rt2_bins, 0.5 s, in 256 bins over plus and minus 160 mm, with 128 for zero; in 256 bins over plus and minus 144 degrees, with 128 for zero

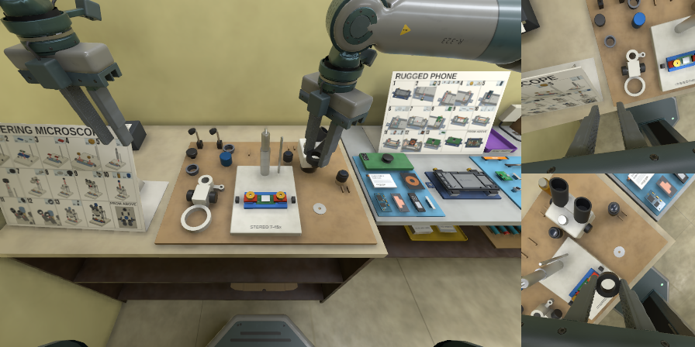R 487 -130 234, -1 0 -100, -85 -53 0, 40. L 467 297 300, 0 0 -100, -11 -99 0, 32. Base. Head 0 48. Camera 134 1 561, 67 0 -74, 0 -100 0

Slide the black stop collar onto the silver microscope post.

0 191 187 135 128 128 135 195 128 129 128 128 128 128 191 128 128 128 128 128
